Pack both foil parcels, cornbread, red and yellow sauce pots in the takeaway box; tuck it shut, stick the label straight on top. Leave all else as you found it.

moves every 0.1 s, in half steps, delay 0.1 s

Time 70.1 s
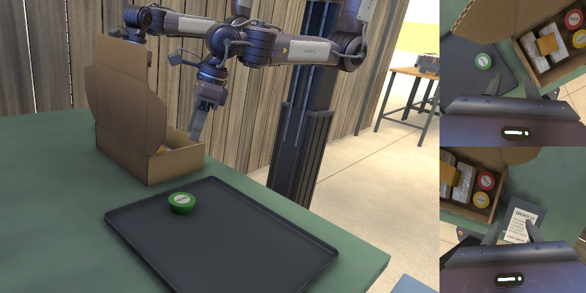C524 R431568496491598482404497529050e510517547 L492570422480598496492502600044e582518467

R453486470502464500497 L505486480500530496496
R467488478504464502500 L503486478498530496500
R475490483504464502496 L501484478498530498500
R479488485504464500500 L499484476500530498500
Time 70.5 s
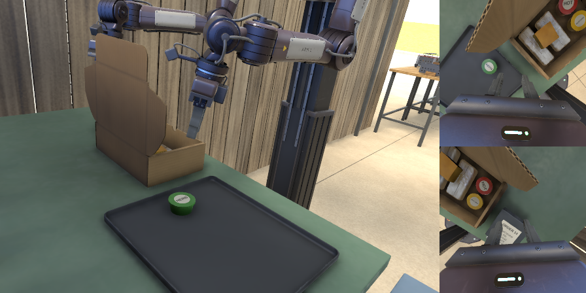C524 R421566490497598483400497501042e497512541 L492567417483598500516503599040e575517466

R479488485504462500500 L497484476500530496496
R479488485504462500500 L493484472500530496500
R479488483504464500494 L491484472500530496500
R481486483502464500500 L489484474500532496500
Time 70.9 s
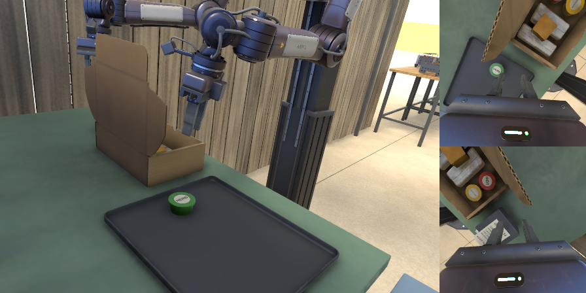C524 R416564486502599485404498472036e487507537 L491564411485599504538502592036e567515463

R481486485502464500497 L489484474500532496496
R481484485504462500500 L485484473500530496500
R481484485504462502497 L483486473500530496500
R481484483504464502500 L483488475498528496500
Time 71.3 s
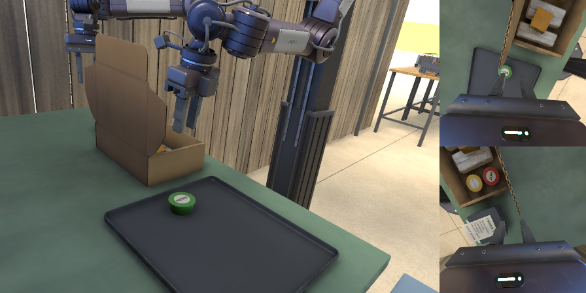C524 R411561482506599489416499445030e477499534 L487561405490599507560501580032e558512456

R483486485504466500500 L485488477498526498500
R492490492502480500500 L493490486500516498500
R500494500500494500500 L500494496500504500497
L504498504500500500497
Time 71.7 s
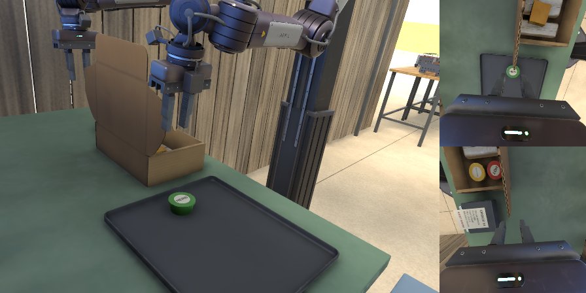C524 R407560479508599493429500430030e471493533 L484559401493599508571500570032e555510452

L504498504500500500497
L502498502500500500497
hold
L502500500
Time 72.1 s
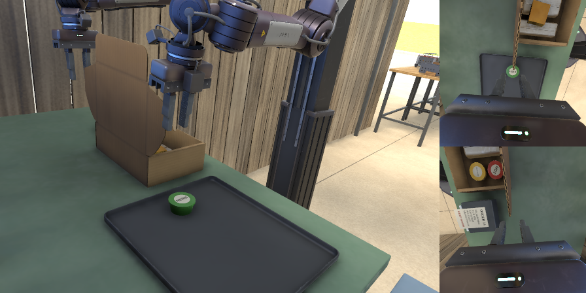C524 R407559479508599493429500430030e471493533 L484559401493599508571500570029e555509452

R504498502
hold
hold
hold
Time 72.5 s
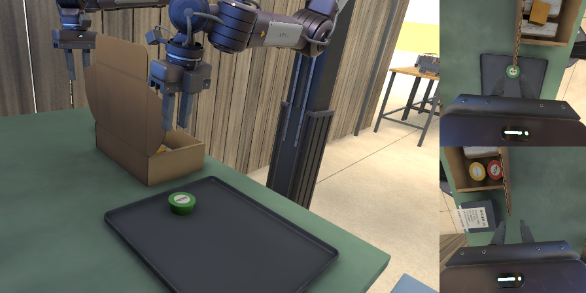C524 R407560479507599493429500430030e471494533 L484559401493599508571500570029e555510452

hold
hold
R506496498 L502498504
L502498504
hold
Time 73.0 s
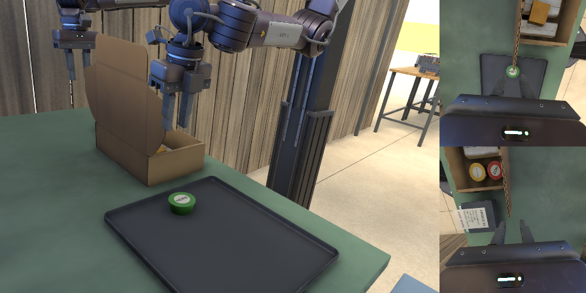C524 R407559479508599493429500430030e471494533 L484559401493599508571500570029e555510452

hold
R516498493 L492502510
R525498483500500500492 L483504519500500500493
R529500477 L479504523
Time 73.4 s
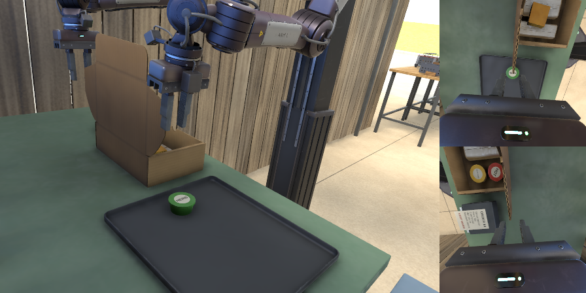C524 R410560477508599493428500430030e473495532 L482560403493599508571499570029e555509452

R527500477500500500484 L479504523500500502485
R527498479 L481504523
R525498481 L485504521500500500500
R516498489 L493500512
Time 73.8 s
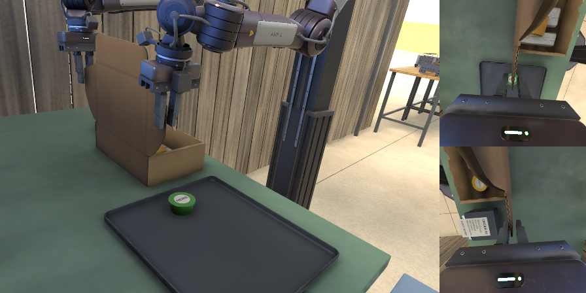C524 R415560472508599493428500430014e475496530 L477562408493599508571500570014e554509452

L498498504
hold
R504498502498500500486 L502498502500500500494
hold
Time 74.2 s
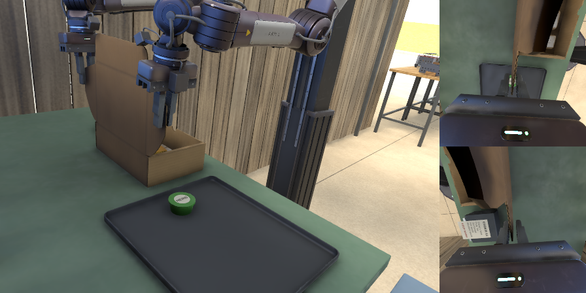C524 R415560471507599492428500430014e476496530 L477562408493599508571499570006e554509452

R504498502500500500500
R504496502
R504496504500502500500 L504498502500498502500
R510496510498516502500 L508498508498486504500
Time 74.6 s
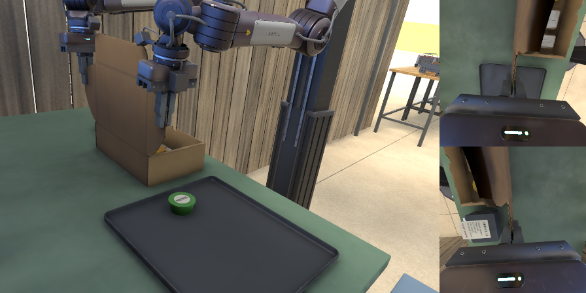C524 R415560472508599492428500431002e476496530 L477562408493599508571500571006e554509452

R517496515494530504500 L515498515496472504500
R523498517494534506500 L519500523494464506500
R525498517494536504500 L519500523494464506500
R525498513494536504500 L517500521496464506500
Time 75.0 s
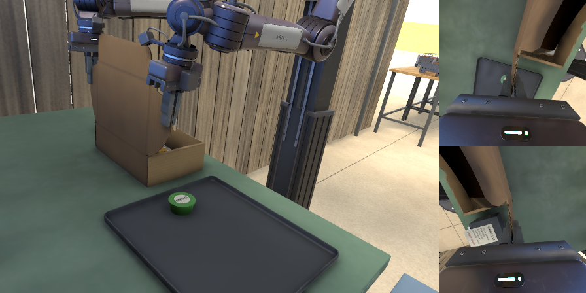C524 R419560475501599487413495450002e486505533 L480562412487599501551505586006e562514458

R523500511494536502500 L513502519498464508500
R520502509494536502500 L511504522498466510500
R520502509492534502500 L511504524498468510500
R522500509492534502500 L511504524499468514500
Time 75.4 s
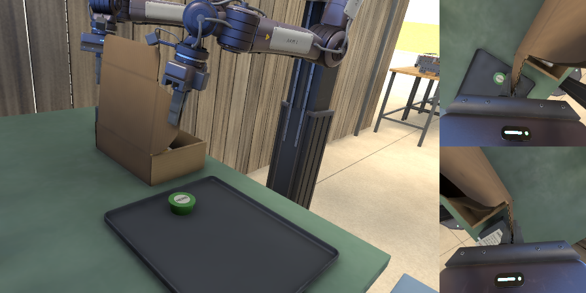C524 R423561477495598481403490476002e495511538 L483562416481598496527509596006e571517461

R524500509494534502500 L509502522499468518500
R524502507494532500500 L507504522501468518500
R522504505492532500500 L505504520501468520500
R522504503492532500500 L505504520499470520500
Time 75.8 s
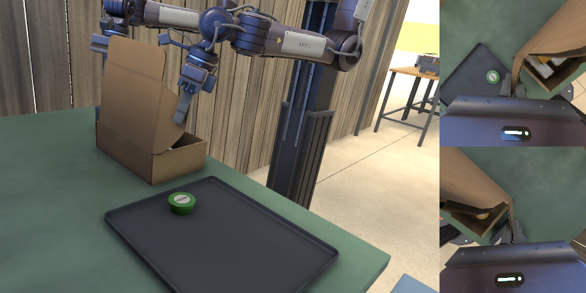C524 R428562478488597477401488502002e503515543 L484563421469595490501511599007e583518463

R522504503492532500500 L503504520497470520500
R522504503492532500500 L503506520497470520500
R522504501492530500500 L503506520497470520500
R522504499492530498500 L501506520497470520500
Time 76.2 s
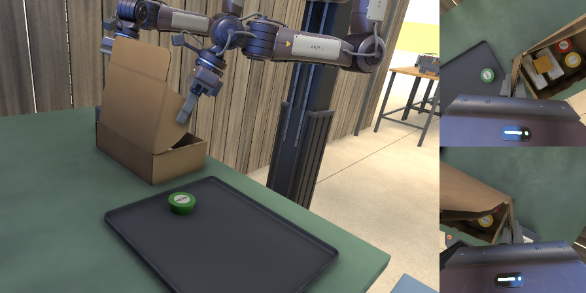C524 R432563479482595474404489527002e509517550 L484564425459589480476511596006e595518459

R522504499492530498500 L499506518497470520500
R520504497492530500500 L497504518497470520500
R520506497490530500500 L497504518497470520500
R520506497490530498500 L497504518497470520500
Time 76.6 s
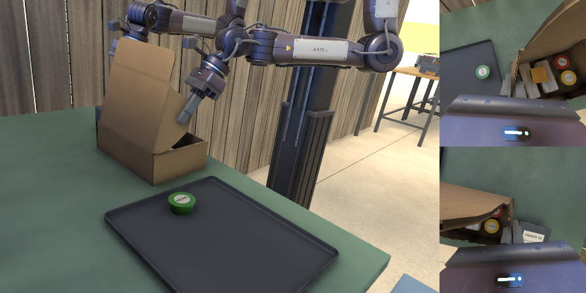C524 R436564478476593472414493550002e513518556 L483566429452581468453507588006e600516453

R518506497492530498500 L495504518495470520500
R518504495490530498500 L495504516495470518500
R518504493490530498500 L495504514495468518500
R518504491490530498500 L491502516495470520500
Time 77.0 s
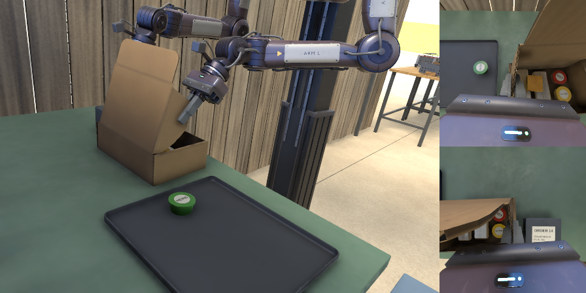C524 R439565477471591471428500569002e516518560 L483567432450573453433501574006e596517453

R516506493488526501500 L491504514493472520500
R514510499488514509500 L499508512487484523500
R512514507487502515500 L505512512477496523500
R513518511487498519500 L509514512473502523500
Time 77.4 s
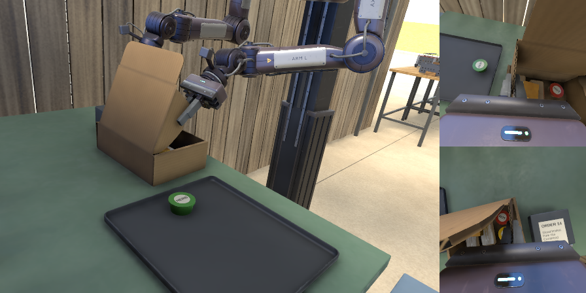C524 R442567477464586465437505578002e519518567 L482569435446558439424496565006e593518459

R512518509489496519500 L508514510473502525500
R510520510489496519500 L508516508473504525500
R508522508489494521500 L508518506473504523493
R506526510487494525500 L508522504473506521500
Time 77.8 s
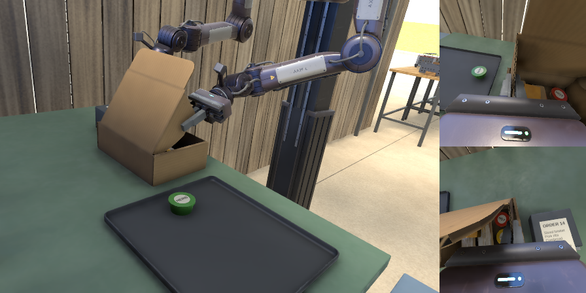C524 R444571479454576455435506576002e521516577 L484573436436533431426496567006e592518462

R506530510485494527500 L508524506473506519500
R506520508493496518500 L506516506485504513500
R504508504 L502504504496502504500
hold
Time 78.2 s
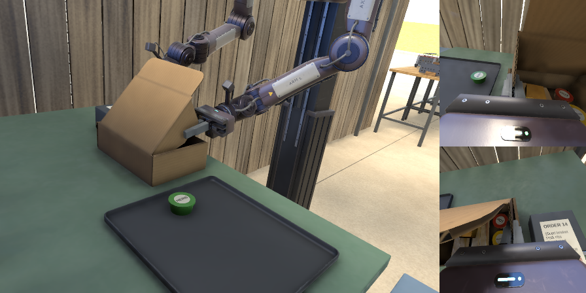C524 R445575480447566447432504574002e523514582 L486576437432518429427498569002e587518466

hold
hold
hold
R504502502504496502514
R508500508504492502517
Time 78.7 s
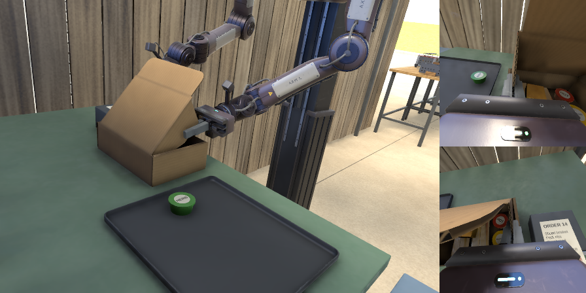C524 R445575480447566447432504573002e522514582 L486576437432518429427498569002e587518466

R523482523508488506500
R536462538510482508517
R526456545513476511500
R510460542517474513500
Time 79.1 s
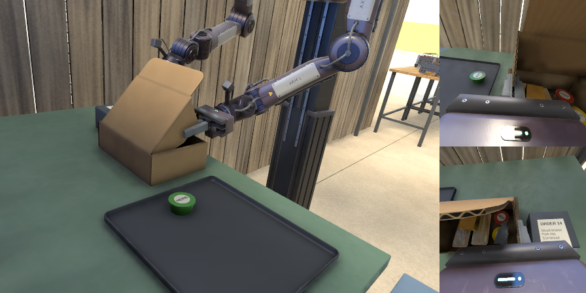C524 R450570486449567445425497566020e523510593 L485576437431518430428498570002e587518466

R494464532517472515500
R483468527517472515500
R481470523517470515500
R481470521517470515500
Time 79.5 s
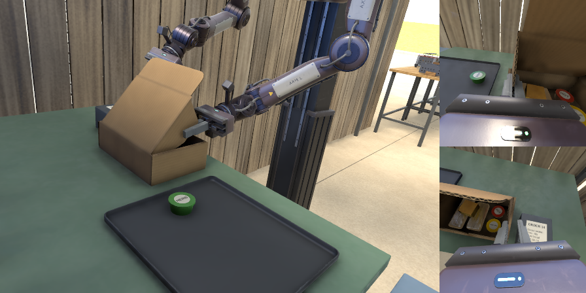C524 R448562493453568444414480547020e515504602 L485576437431518429428498569002e587518466

R481468517517470517500
R485466513517470517505
R484462505517472515500
R486458497517472515511
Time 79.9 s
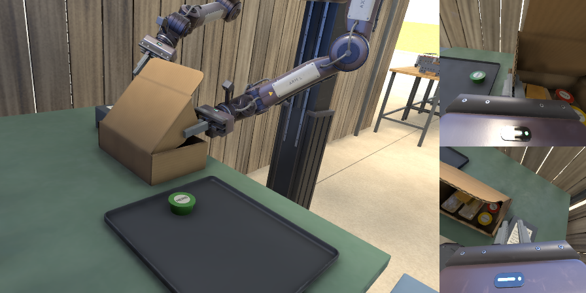C524 R444555497458570443409464523020e505498607 L485576437431518429428498569002e587518466

R487450489517470515500
R489448482517470515517
R493452476517472515500
R501456472517472515500
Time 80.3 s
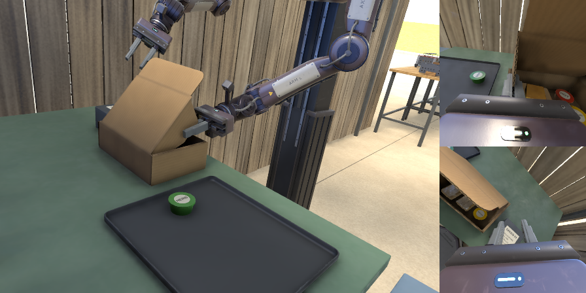C524 R440544494462573443412452497037e494495606 L485576437431518429428498569002e587518466

R512462465517470515500
R526468459517470515500
R546480450515472515500
R559492443515472515496
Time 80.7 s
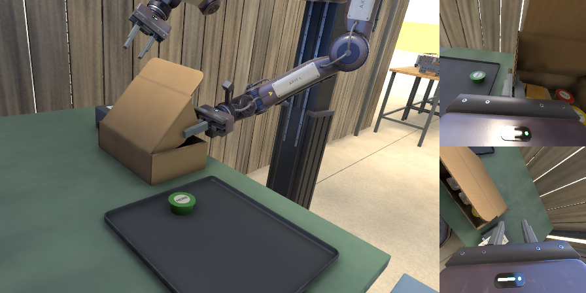C524 R443537486466576445422444471037e486497598 L485576437431518429428498569002e588518466

R567498441515472515500
R567500441515472513493
R565502445515476513500
R558504453513478511500
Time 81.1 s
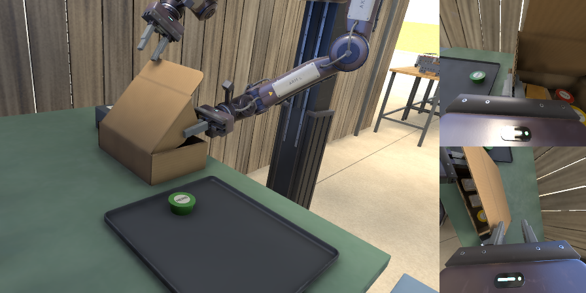C524 R457537473469579447437441450030e483503585 L485576437431518429428498569002e587518466

R541508478508486508500
R524512503502496502513
R513514513
R511512514500500500525
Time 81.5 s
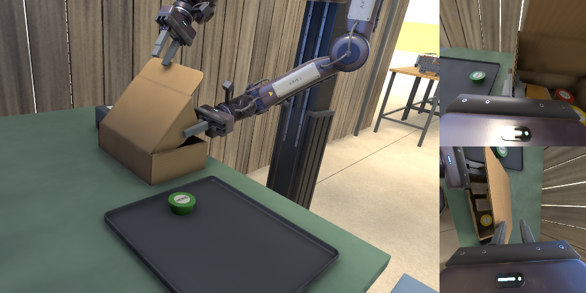C524 R465539469470580448444441442030e483503584 L485576437431518430428498570002e587518466

R508514510500500500500
R508518510500500500515
R506524506
R504530504504500498507
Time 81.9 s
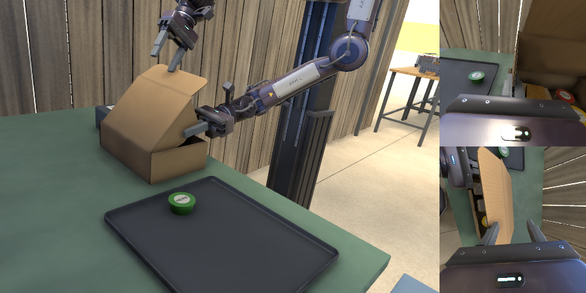C524 R466542470469579448444440442063e482501587 L485576438430517430429498571002e587518466

R500534500508500494500
R496538496512500489500
R492542492515500485500
R490542490519500483494
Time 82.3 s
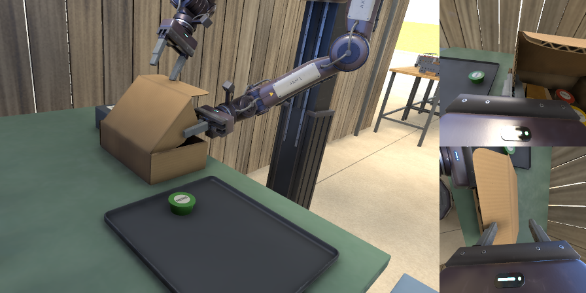C524 R466549470475584453441448439070e485505580 L485576438430518430429498570002e587518466

R490538490519500483500
R492534492517500485488
R492532494515502487500
R492530492513502487487
